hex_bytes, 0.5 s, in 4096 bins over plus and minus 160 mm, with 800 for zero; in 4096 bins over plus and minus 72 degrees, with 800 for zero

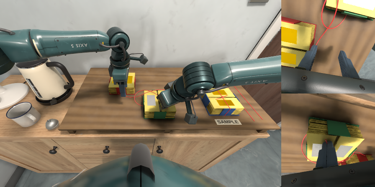R 97 361 300, -18 91 37, -90 0 -44, 0. L -72 347 374, -1 100 0, -1 0 -100, 50. Base. Head 0 45. Camera 1285, 0 71 71, 100 0 0

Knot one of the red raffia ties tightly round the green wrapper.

800800800800800800FFE8C473581A8037F9A3BD61800800800800800
